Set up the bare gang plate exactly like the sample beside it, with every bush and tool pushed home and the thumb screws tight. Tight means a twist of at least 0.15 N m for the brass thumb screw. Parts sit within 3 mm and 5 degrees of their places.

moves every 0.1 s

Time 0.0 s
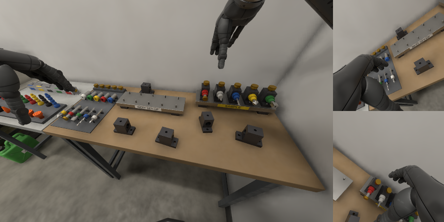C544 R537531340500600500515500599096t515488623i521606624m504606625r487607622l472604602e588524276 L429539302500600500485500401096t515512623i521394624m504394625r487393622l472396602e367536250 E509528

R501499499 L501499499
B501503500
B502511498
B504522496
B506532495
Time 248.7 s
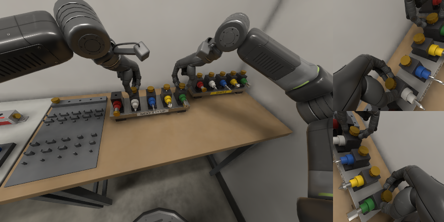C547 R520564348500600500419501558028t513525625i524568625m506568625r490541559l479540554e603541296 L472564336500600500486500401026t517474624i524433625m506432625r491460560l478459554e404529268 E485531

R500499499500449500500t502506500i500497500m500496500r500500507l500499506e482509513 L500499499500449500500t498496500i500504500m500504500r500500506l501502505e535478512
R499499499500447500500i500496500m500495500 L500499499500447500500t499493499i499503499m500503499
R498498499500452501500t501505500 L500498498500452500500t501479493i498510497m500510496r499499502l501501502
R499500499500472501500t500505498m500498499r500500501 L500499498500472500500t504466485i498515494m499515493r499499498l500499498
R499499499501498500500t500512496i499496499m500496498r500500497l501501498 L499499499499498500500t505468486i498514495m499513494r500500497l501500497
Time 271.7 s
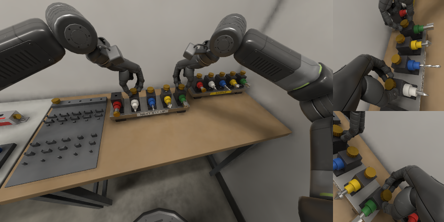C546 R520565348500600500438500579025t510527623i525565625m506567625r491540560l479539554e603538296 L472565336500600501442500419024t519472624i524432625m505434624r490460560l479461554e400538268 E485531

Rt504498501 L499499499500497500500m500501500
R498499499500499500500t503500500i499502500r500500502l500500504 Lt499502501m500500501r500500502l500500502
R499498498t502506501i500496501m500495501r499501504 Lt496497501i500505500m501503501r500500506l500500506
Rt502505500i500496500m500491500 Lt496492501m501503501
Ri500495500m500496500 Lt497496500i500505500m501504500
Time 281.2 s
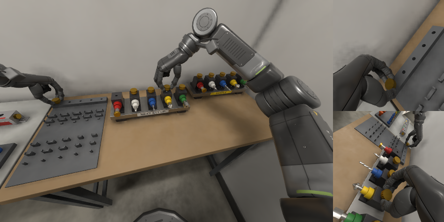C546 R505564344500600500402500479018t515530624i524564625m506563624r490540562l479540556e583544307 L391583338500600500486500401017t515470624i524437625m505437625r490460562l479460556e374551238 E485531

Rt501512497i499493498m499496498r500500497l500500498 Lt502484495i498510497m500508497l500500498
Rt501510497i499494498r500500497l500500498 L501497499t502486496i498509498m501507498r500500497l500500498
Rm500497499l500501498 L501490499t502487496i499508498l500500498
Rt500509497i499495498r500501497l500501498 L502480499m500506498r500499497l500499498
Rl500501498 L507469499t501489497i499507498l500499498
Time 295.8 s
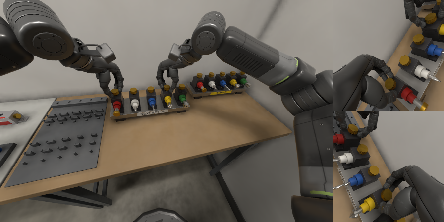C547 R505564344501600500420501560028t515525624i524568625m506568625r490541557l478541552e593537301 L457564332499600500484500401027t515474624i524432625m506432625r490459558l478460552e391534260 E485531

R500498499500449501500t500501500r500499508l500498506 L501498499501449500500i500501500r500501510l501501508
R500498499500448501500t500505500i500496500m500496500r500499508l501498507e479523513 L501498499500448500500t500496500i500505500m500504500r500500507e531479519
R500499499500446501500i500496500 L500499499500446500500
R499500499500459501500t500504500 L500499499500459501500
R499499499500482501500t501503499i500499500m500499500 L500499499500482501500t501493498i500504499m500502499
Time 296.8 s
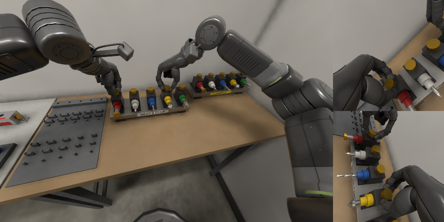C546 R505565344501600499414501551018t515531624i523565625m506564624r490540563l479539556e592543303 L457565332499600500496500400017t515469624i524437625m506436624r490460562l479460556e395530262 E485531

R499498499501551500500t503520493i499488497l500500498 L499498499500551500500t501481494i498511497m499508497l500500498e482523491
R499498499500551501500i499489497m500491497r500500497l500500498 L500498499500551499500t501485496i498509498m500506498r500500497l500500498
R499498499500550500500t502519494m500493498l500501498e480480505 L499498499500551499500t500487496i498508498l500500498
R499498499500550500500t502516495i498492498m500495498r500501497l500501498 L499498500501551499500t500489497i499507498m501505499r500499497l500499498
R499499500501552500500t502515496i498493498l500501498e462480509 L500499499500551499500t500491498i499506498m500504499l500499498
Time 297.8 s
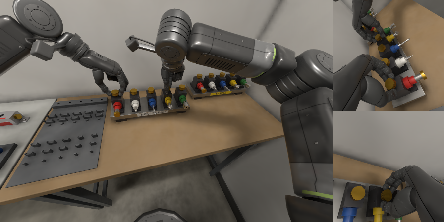C546 R505565344500600500509500600022t514528625i524565625m506564625r490540559l478540553e578528305 L457565333500600500408499460022t515471624i524435626m506435625r491460558l478460553e396544266 E485531

R501499499500449500500t501499499i500503500m500503500e537517492 L500499499501450500500t500502499i500498499m500497500
R501499499500448500500t500498499i500503500m500503500 L501498499501449500500t500503500i500497499m500497500
R500499499500449500500 L501498499500449499500i500497500
R500499499500449500500t500498500i500501500r500500502l500500501 L501499499500450499500m500499500r500500502l501500502
R501499500500449501500m500501500l500500502e506517500 L500499499500450500500l500500502e514476506
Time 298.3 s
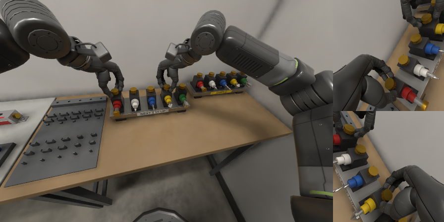C547 R505564344501600500423501564027t514526624i524568625m506567625r490540560l478540554e593537302 L457564332500600500479500402028t515474624i524431626m506431625r491460559l479460554e391534259 E485531

R501499500500449501500m500501500 L501498499500449500500t500501500r499499504
R500498499500449501500t501503500i499496500m500497500r500500505l501499506 L501498499500449500500t500496501i500505500m500503501r499500506l500501505
R499500499499446500500t501504500i499495500r500500505 L500500499500446501500i500506500m500504501e538481522
R499499500500454501500m500496500 L500499499500454501500t500496500
R499498499500475501500t501500500i500499500m501500500l500500501 L500499499500475501500t500497499m500501499r500500501
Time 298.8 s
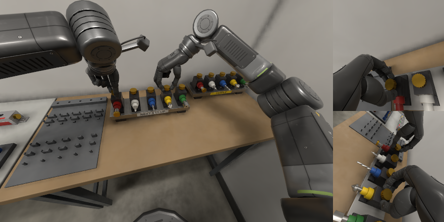C546 R505565344500600500401500487022t515528624i524565626m506565625r490540566l479539560e584544306 L457564333500600500558500419022t514473625i524436626m506435626r490460566l478461559e406523267 E485531

R500498498500501500500t501511497i499494498m500496498r500500499l500500499 L500499498500501500500m500502500
R500498498500529499500t502522492i498489496m500491496r500500497l500500497e519494492 L500499498499528500500t501496500e479506488
R500499498500547499500t502524491i498487495m499489495 L499499498499546500500t501496499i499503499m500501500
R500498498501551500500t503525490i498486495m499488495r500500497l501500497 L499498498500551500500t501491498i499506499m500503499r500500498l501499499
R499498499501550500500r500500497l501501498 L499499499500551499500t500490497i499506498m500504498r500500497l501500497
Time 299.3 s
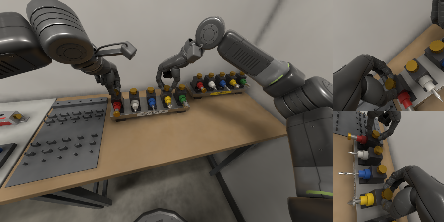C546 R505565344501600499411501546017t514532623i523564625m505563624r490540563l479539556e592541303 L457564333499600500502500400019t516471624i524436626m506436625r490460565l479461559e396528262 E485531

R499498499501550500500t504524491l501501498e503481495 L500499499500551499500t499493498m500503498e479521488
R499498500500551501500t504522492i498488496m500490496r500500497l500500498 L500499499500551499500t499495499i499504499m500502499r500500497l501500497
R500498500500551501500t503519493i498489497m501492497r500500497l500500498 L500499499500551499500t499496499r500500497
R500498500500550500500t503517494i499490497m501494497l500500498e473480507 L500499499500551499500t500493499i499506499m500503499l500500498
R500498500500552499500t502516495i499491498m500494498r500501498l500501498 L500499499500552499500r500500497l500500498e515527520
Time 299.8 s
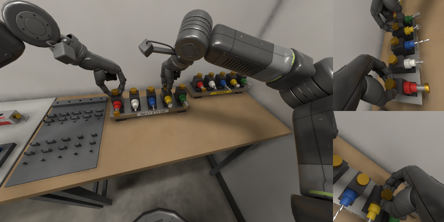C547 R505564344499600499485501599018t515531623i524564625m506562624r491540559l479540553e588531302 L457564332499600500420499440019t515470624i524437626m506436625r490460561l479461555e391539261 E485531

R500498500500554499500t502514496i499493498m500495498 L500499499500553499500t500494499i500505499
R500498500501539500500t501507498i499497499m500498499 L500499499501539499500t500498499i500502499m500501499r500500499
Rt500501500i500501500m500501500r500499501l500499501 Lt500501500i500499500m500499500r500500502l500500501
R501498499500487499500t501500500i500502500 L501499499500487501500t500501500r500500502
R500499499499462499500t501500500i500503500m500502500e529509494 L500499499500462501500t500502500i499498500m500498500
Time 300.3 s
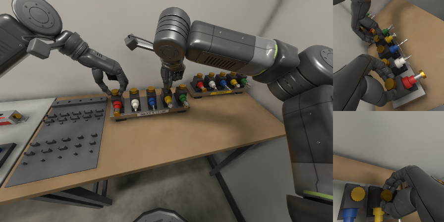C547 R505564344500600501512499599022t515527624i524564625m506563624r491540559l479540553e578526305 L457564332500600500407500464022t514472625i524435626m506435625r490460561l478461555e397545267 E485531

R501500499499450500500t501500499i500503500m500503500 L500499499500450500500t500502500i499497500m500497500
R501499499500449500500t500500499 L501498499500449500500t500504500i499496500m500496500
R501500499500448500500t500499499 L501499499500449500500t500503500i500497500
R500500500499449500500t500499500 L500499499501450500500i500497500m500499500r500500501l501500501e502478497
R500500500499449501500r500500501l500500501 L500499499501450500500i501499500r500500502l501500502
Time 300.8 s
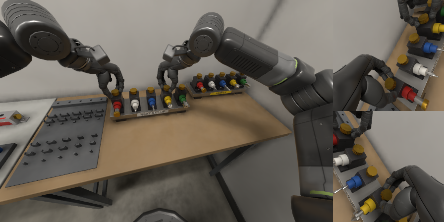C546 R505565344501600500426501567025t515527623i524567625m506566624r491540559l479540553e593536302 L457565332499600500475500403030t514475625i523430626m506431625r490460562l479461555e391537260 E485531

R500499499500449501500t500499501i500501500m500501501r500500503l500500502 L501498499500449500500r500499503l500500503
R501498499500449501500t500500501i500498500m500499501r499501507l500499506 L501498499500449500500t501495500i500506499m500503500r500499504l500500504e527478516
R500499499499447501500t500502501i500496500m500497501e474518514 L501499499500447500500t501494500m500505500
R499499499499450501500t500503500 L500499499500450500500
R499499499500470501500t500501500i500501500m501500500 L500499499500470500500t501496499m500501500
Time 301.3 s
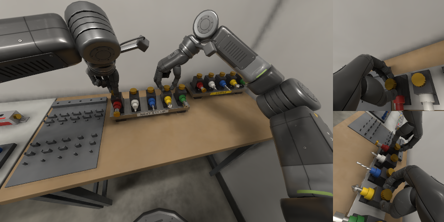C546 R505565344500600499401500483022t515528624i524565625m506564625r490540566l478539559e584545307 L457565333500600501561500421022t515472625i523435625m506435625r490460566l479461560e405526268 E485531

R500499498501490500500t501508498i499497499m500497498r500500499l501501499 L500499499500489501500t502485496i499506499m500504498r500500498l500500498
Rt502517495i498493498m500493497r500500497l501501497 Lt503477492i499510497m500508496r500500497l501500497
R500499498500500500500t501513496i499493498m500494497
R499499499t502515495i499492498m500492497r500500497l501500497 L499498499t502479493i499511497m499508497r500500497l501499497
Rt502516495m500491497r500500497l501500498 Lt502482494i499509497m499507498r500500497
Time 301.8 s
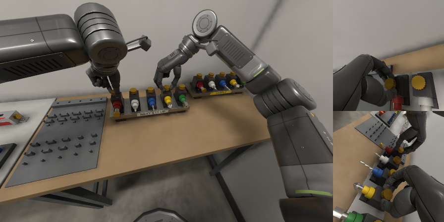C546 R505565344499600500402499479018t515531623i524564625m506564624r490540562l479540556e583546307 L457565332499600501565501424018t515470624i524437625m506437624r490460562l479460556e407525269 E485531

Rt502517495i499491498m499490497l500500498 Lt501483495l500500498
Rr500500497l500500498 Lt501485496i499508498m500504499r500500497l500500498
R498498498t502516495m500491497l500500498 Lt501487496i499506498m500503499l500500498
Rt501514496i499493498m500493497r500501497l500501498 Lt501488497i499505499m501502500r500499497l500499498
Rt501512496i499495498m500494497r500501497l500501498 Lt501491498i499504499m501501500l500499498
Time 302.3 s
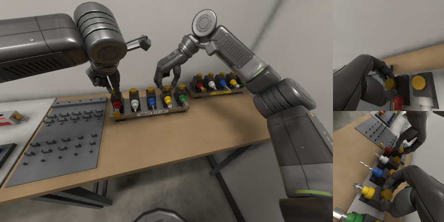C546 R504565344500600500402499479018t515530624i524563625m506563625r490541558l478540553e582546307 L457565332499600500565501424018t515470624i524437625m506437625r490459558l479460553e407525269 E485531

Rl500501498 Lt501492498
Rt501509497i499497499m500496498r500501498 Lt500494498i499503499m500500499r499499499l500499499
Rt501510498m500496499l500501499 Lt500495499i499502499r499499500
R499498499500514499500t501512497i499496499r500501499 L500499499500515499500t500496499m500499500r500500502l500500502
R499499499500537499500t502514496m500495498r500502499 L499499499499537499500t500493498i500504499m500501500
R499499499500550500500i499495499 L499499498500550500500t501489497i500506499m500504499r500500501e465515480
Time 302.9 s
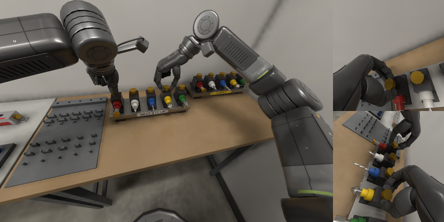C546 R504565344501600500400501505019t515530624i523564625m506563625r490542556l478542551e587545305 L457565332500600500543500410020t515471624i523436625m506435625r490459559l478459553e402528266 E485531

R499499499501552501500t501512497 L499499499500552500500t501486496i499507498m500506498r500499499l500500499
R499499499500551500500t501514496m500494498e512484492 L499499499500551499500t501486496i499508498r500499498
R499499499500550500500t502516495i499494498m500493497 L499499499500551499500r500499498l500499498
R499499499500551500500 L499499499500551499500t501488497i499507498r500499498
R499499499500551500500t502515496m500494498e479479505 L499499499500550499500m500505499
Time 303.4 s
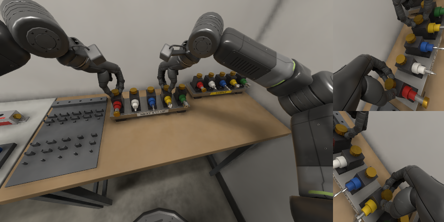C546 R505565344500600500438500578018t515530624i523563625m506563625r490543556l478542551e591537302 L457564332499600500459499409018t515470624i524437625m506436625r490458557l478459552e390538260 E485531

R499499499500551500500 L499499499500551499500t500489497i499506498m500504499
R499499499500553500500 L500499499500553499500t500490497
R499499499500551499500t502511497i500496499m500495498 L500499499500551499500t500493498i499504499m500503499e525508523
R500498499500533499500t501504499i500499500m500498499 L500499499500532499500t500498500i500501500m500501500
R500499499500509499500t501500500i500501500m500501500 L500499499501508500500t500501500i500499500m500499500
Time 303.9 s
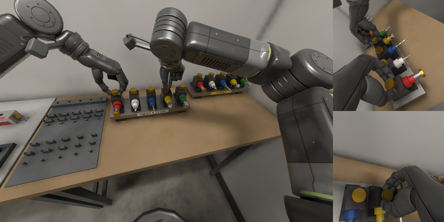C547 R505565344499600501527500596019t513530624i524563625m507564625r490543556l478542551e575528306 L457564332501600500402501479020t516471624i524436625m507436625r490457556l478458551e398544268 E485531

R500499499499479499500t501499500i500502500m500501500e515504497 L501499498500479501500t500501500i500499500
R500499499499457499500t501498500i500502500m500502500 L500499499500457501500t500501500i500498500m500498500
R501499499500449500500t501498500i500503500m500502500 L500499499500449500500t500502500i500497500m500497500
R501499499500449500500i500502500e532518492 L501499499500449500500t500503500i500497500m500497500
R501499499500449500500t500499500 L501499499500449500500
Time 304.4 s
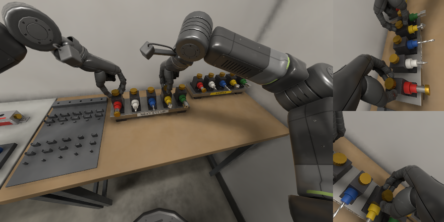C546 R504565344501600500460500591025t515527624i524567625m507567625r490543556l478542551e589534303 L457565333499600500438499421026t515473625i524433625m507432625r490457556l478458551e390540261 E485531

R501499500499449501500t500499500i500501500m500502500r500498504l501498502 L501498499501449500500t500502500r500502503l501502503e506475499
R501499500499450501500r500499504l501498503 L501498499501450500500r500503504l500501503
R501499499500450501500t500499500r500499503l501498503 L501499499500450500500r500502507l500501504
R500500499500449501500t500504500i500497500m500495500r500498508l500499507 L500499499500449500500t500495500i499505500m500505500r500501507l501501506
R500499500500446500500m500495500 L500499499500446500500e537481521
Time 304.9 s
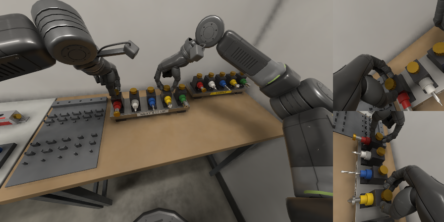C546 R504565344500600500402500520026t515526624i524567625m507568625r490541560l479539555e590544304 L457565333500600500528500404027t515474625i524432626m507432625r490460563l478460556e399528264 E485531

R499499499500456500500i500497500 L500499499500456500500t500498500i500502500m500502500
R499498498500477501500t501502499i500501500m500500499r500500501 L500498499500477500500t500493498i500503499m499502499
R499499498500504500500t501513497i499496499m500496498r500501498l501500498 L500499498499504500500t502486496i499505498m499504498r500500497l500500497
R499499498500532499500t502522492i499491497m499491496r500500497e522494491 L499500498499531500500t502482494i499507497m499507497
R499498498500548499500t503529489i498487496m499487495r500500497 L499499498500547500500t502481494i499508498m500508497e467515482
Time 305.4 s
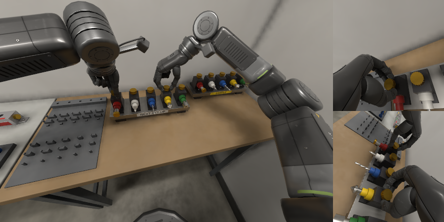C547 R504565344500600500400500501019t514530624i523564625m506564624r490540564l479539558e587544305 L457565332500600500546500411019t516470624i523437625m506436624r490460564l479461557e402526266 E485531

R499498498500551500500t505527490m499488495r500500497l501500497 L498499498500552500500t501480494i499508498m500508497r500500497l501500498
R498498498500550501500t505525491i498487496m500488495r500500497 L498499499500551500500t500479492i498510497m500509496l501499498
R498498498501551500500t506523492i498488497m500489496r500500497 L499499499500551499500t499480493i498509497r500500497l501499498e480522489
R498498499501551500500t505521493i499490497m500491497r500500497l500500498 L499499500500551499500t499483494i499508497m500507497r500500497l500500498
R498498499501551500500t505518494i499491497m500492497l500500498 L499499500500551499500t498485495i499507498l500500498
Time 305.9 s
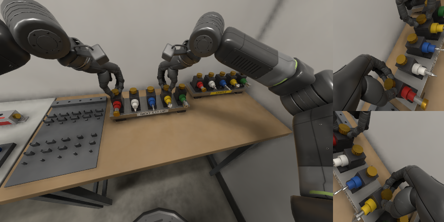C547 R505565344500600499442501582017t513531624i524564625m506563624r491540560l479539555e592536302 L457564332499600500455499411017t517469624i523437625m506436624r491460560l479460554e390536260 E485531

R498498499500551500500t504514496i499494498m500495498r499500497l500500498e472479507 L499499500500552499500m500506498r500499497l500500498
R498498499500552500500t504511497i499495499m500496499r499501498l500501498 L499499500500552499500t498485495i499506498
R498498499501552499500t504510498i499496499m500496499 L499499500500552499500t498487496m500505498
R499498499501537499500t502505499i500498499m500498499l501500500 L500499500500538498500t499494498i500503499m500502499r500500501
Rt500501500i500500499m500500499r501499501l500499501 Lt500501500i499500500m500500499r500501501l500500501e510500507
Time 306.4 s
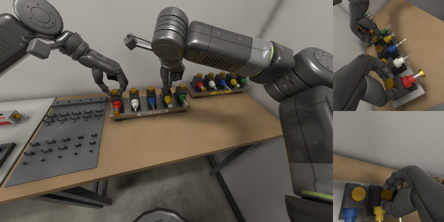C547 R505565344500600500526500597019t513529624i524564625m506563625r490541558l479540552e576528306 L457564332500600500403500477018t517470624i524437625m506436624r491459557l479460552e398544268 E485531

R499499500500487500500t500500499i500501500m500501500 L501498499500487500500t500501500i500499500m500499500
R499499500500463500500t500499500i500502500m500501500e528508494 L500498499500462500500t500502500i500498500m500498500
R500499499500451500500t501499500i500503501m500502500 L500499499501450500500t500502500i500498500m500498500
R501498499501448500500t501498500i500503500m500503500 L500499498501449500500i500498500m500498500
R501499499501449500500i500501500 L501498499500450499500m500499500
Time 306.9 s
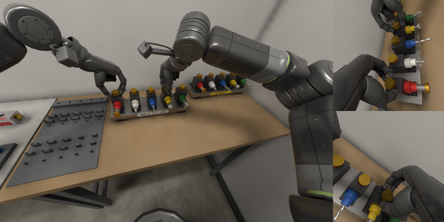C546 R504565344500600499465501593025t513527624i524567625m506566625r491539559l478539553e588533303 L457565333499600500434500425025t516473624i524433625m506433624r491460558l479460553e390540260 E485531

R501499500500450501500e518518496 L501498499500449499500e504476497
R501499500500450501500t500499500r500500502l501500502 L501499499500449500500t500501500r500500501l500500501
R501498500500450501500t501499500i500501500m500501500l501500503 L501499499500450500500t499501500i500499500m500499500r500500503l500500502
R500498500500449501500t501503500i500498500m500497500r499501507l500500506 L500499500500449500500t499498500i500502500m501501501r499500508l500501506e529478517
R499499499500446500500t501504500i500497500m500496500l500500505 L500499500500447500500t499496500i500504500m501503501l500501506
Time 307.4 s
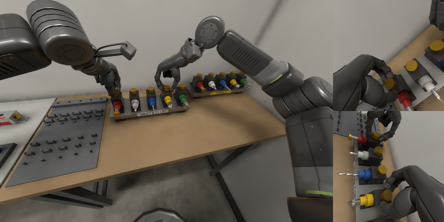C546 R504565344500600500407501536027t514526624i524568625m506568625r491539560l479539555e591542304 L457565333500600500513500401026t516474624i524432625m506433624r491460560l479460554e397527263 E485531

R499499499500450500500 L500498499500450500500
R499499499500470501500t501500500i500501500m500501500 L500498498500469501500i499500500m500501500r500499501
R499499498500495500500t501509498i499498500m500497499r500500499l500500499 L500499498499495501500t502485495i499505498m499505497r500499498l501500498
R500499498501524499500t502520494i498493498m500492497r500500497l500500497e517494493 L500499498499524500500t503476492i498509497m499509496r500500497e483504491
R499498498501545499500t503530488i498486496m499486494l501500497 L499499499500544499500t503476492m499509496r500500497
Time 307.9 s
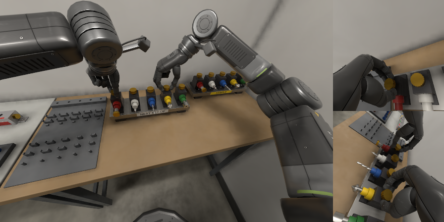C547 R504565344500600500400500495019t515530624i523564625m506563624r490540565l479539559e586544305 L457565332499600500551500414018t515470623i523437624m506436624r490460565l479461558e404524266 E485531

R499498498500552500500r500500497 L499498499500552499500t502475491i499510497m500510496r500500497l501500497
R498498499500551501500t504526490r500500497l501501497 L499498499500552500500t502476490i499511496r500500497e471520483
R498498499501550500500t504523491m500488495 L499498499500551500500t501475491i499513496m500512496r500500497
R499498499501550500500t504520493i498490497m500490496r500500497 L499498500500551499500t501479492i498511496m500511496r500500497l500500498
R499498499500551500500t503517495i498492498m500492498r500501497l500500498e483478503 L499498500500551498500t500480493i498511497m500510496l500500498
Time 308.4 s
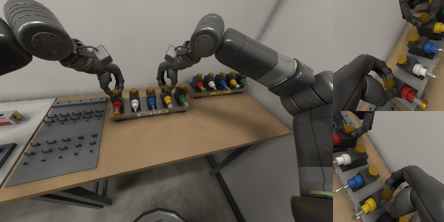C546 R504565344500600499431501572017t514531624i524563625m506563624r490540561l479540555e593536302 L457565332499600499468499405017t516468624i524437624m506436624r490460561l479461555e390535259 E485531

R499498499500551500500t503515496i499493498m500493498l500500498 L500498500501550499500t500482494i498509498m500508497r500499497l500500498
R498498499501552499500t503513496i499494498m500494498r500501497l500500498 L500498500501552499500t499485495i499507498m500506498l500499498e514526519
R499498500501554499500t503511497i500495499m500495498l500501498 L500498499500554499500t499487496i499506498r500499498
R499498500501543499500t502506498i499498499m500497499r500500499l500500499e462485507 L500499499500543499500t500493498i500503499m500503499r500500499
R499498499501521499500t500501500i499500500m500500501r500500501l500500501 L501498499500520500500t501500500i500501500m500501500r500501501l500501501
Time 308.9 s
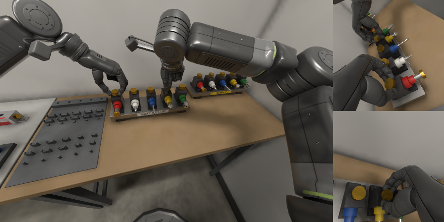C547 R505565344499600500524500597019t514530624i524563625m506563625r490541557l479541552e577526305 L457565332501600501403501476018t516470624i524436625m506436625r490459557l479460552e397545267 E485531

R500498499500493499500t501500500i500502500m500501500 L501498499500493501500t500501500i500499500m500499500l500501501
R500498499500466500500t501499500i500502500m500502500 L500499499499467501500t499501500i500499500m500498500
R500498499500452500500t501499500i500503500m500502499 L500499498500452500500t499501500i500498500m500498500
R501498499500449500500t500498499i500503500m500502499e535519492 L501499498500448500500t500502500i499498500m500497500
R501499499500450500500t499498500i500501500m500503500 L501498499500450499500t500503500i499498500
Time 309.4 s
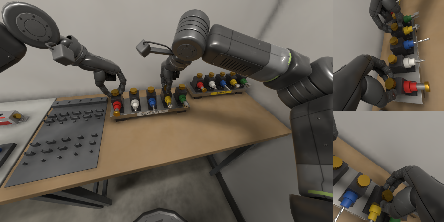C546 R504565344500600500468501595024t514527624i523567625m506566625r490541558l478540553e588532303 L457565333499600500432499427023t515472624i524434625m506434625r490460559l478461553e391542261 E485531

R501499500500450500500m500502500 L501498499500450499500r500500501l501500501
R501500500500449501500t500498500i500501500r500500502l500500502 L500500499500449500500i500499500r500500503l501500502
R500499500500450501500t501499500r500500504l500500503e501517503 L501499499500450500500t500501500r500500504e518476510
R500499500500450501500t501502500i500500501m501499500r500499508l500499506e487520510 L501499499500449500500t500498500i501501500m500502500r500499506l500500506
R500499499500447500500t501504500i500497500m501496500 L500498499500447501500t500495500i501504500m500505500
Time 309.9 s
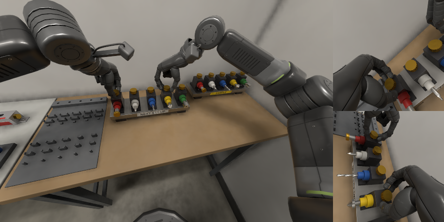C546 R504565344500600500405500530028t514525624i523568625m506568625r490541562l478540556e591542303 L457565333500600500519500402027t515475624i523432625m506432625r490460563l479461556e397530263 E485531

R500500499500448500500i500496500 L500499499500448501500m500504500
R499499499500465501500t500501501i500498500m500499501 L500499499500465501500i500501500m500501500l500500501
Rt501508498i500496499m500498499r500500499 Lt501487497i499504499m500504498r500500499l500500498
Rt502522493i499490497m499492496r500500497l501500498 L499498498499497500500t502478493i498508497m499509496r500500497
Rt503531487i498485495m499487494 Lt503477492i498509497l501500497
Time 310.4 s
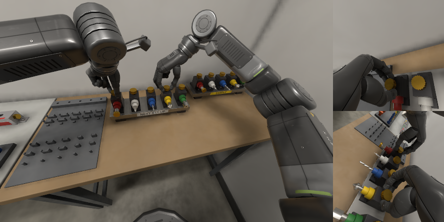C546 R504565344499600500402499480019t515530624i523564625m506564624r490540565l478539559e582546307 L457565332499600500564501423019t515470624i524436625m506436625r490459564l479461558e407526270 E485531

R499498499500502500500t503526490i498488496m499490495r500500497l501501497 L499499499500503500500t502479493i499509497m500510496r500500497l501499497
R499498499500520499500i498487496m500489496r500500497 L499499499500521500500t502481494i499509498m500509497r500500497e484503491
R498498499501542499500t503523491i499488496m500490496l501500498 L499498499500542499500t501482494i499508498l500500498
R499498499501552500500t503521493i499489497m500491497r500500497l500500498 L499498499500551499500t501483494i499507498m500508497r500500497l500500498
R499498499500552501500t502518494i499491497m500493497l500500498e518485489 L499499499500552500500t501486496i499506499m500506498l500500498e470520482
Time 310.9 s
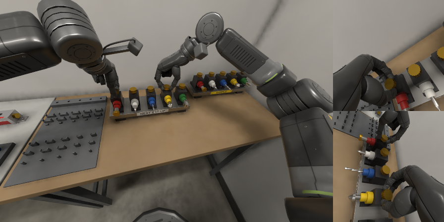C547 R505564344501600500405501530017t515531624i524563625m506563624r491540561l479540555e591543303 L457564332500600500520500402018t515470624i523437625m506437625r491459560l479460555e397530264 E485531

R499498499500551500500t502516495i498493498m500494498r499500497l500500498 L499499499500552500500t501488496i499505498m500505498r499500497l500499498
R499498499500550500500t502514496i498494498m500495498r499501497l500501498 L499498499500551499500t500489497i499504499l500499498
R499498499500550500500t502512497i499495499m500496499l500501498 L499499499500551499500t500490497m500504498r500499498l500499498
R499498499500551500500t502511497l500501498e477480506 L499498499500552499500
R499498499500552500500t503511497i499496499r500501499 L500498499500552499500t499489497i500506499m500505499l500499499
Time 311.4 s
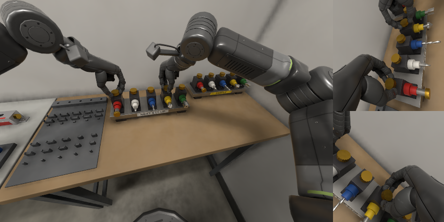C546 R504565344499600500468500595019t512529624i524563625m507564625r490541557l478541552e588534303 L457565333499600500431499427019t518470624i523435625m506437624r490459557l478459552e391541261 E485531

R500499499500553499500m499496499l500501499 L500499499500553499500t496490497i500506498m500504499r499499499
R500499499500546499500t505507499i499498499m500498499e461479506 L501499498501546499500t498494499i500504499m500502500r500499499
R500498499500526499500t501501500i500499500m500499500l500500501 L501499498501525499500t500499500i499500500m500500499r500500501
R501498499500500499500t500499500i501501500m500501500r500499500l500499501 L501499498500500500500t500501500i499499500m500499500r500501501l500501500
R501499499499473499500t501499500i501502500m500501500 L500499499500473501500t500502500i499498500m500499499e485494488
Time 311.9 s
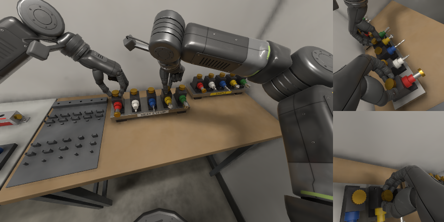C546 R504565345500600501524500597021t511528624i524563625m507565625r490541557l478541552e576527305 L457565333501600500403501476020t518471624i523435625m506436625r490458557l478458551e398546268 E485531

R501499499499455500500t500498500i500502500m500502500 L500499499500455501500t500502500i500497500m500498500
R501499498500449500500t500498500i500503500m500503500e536518492 L500499499500449500500t500503500i500497500m500497500
R501499499501455500500t503501500i499497500m500496500r500500509l501498507 L501498499501454499500t497496500i501500500m501499501r500501509l501502508
R501499499500475501500t504512497i499496499m499494498r500500508 L501498499501475499500t498492498i500504499m501503499r500501508
R500499499500495501500t503501500i500501500m500499500r500500508 L500499499500495499500t500477493i499512497m500511496r500500505l501501505
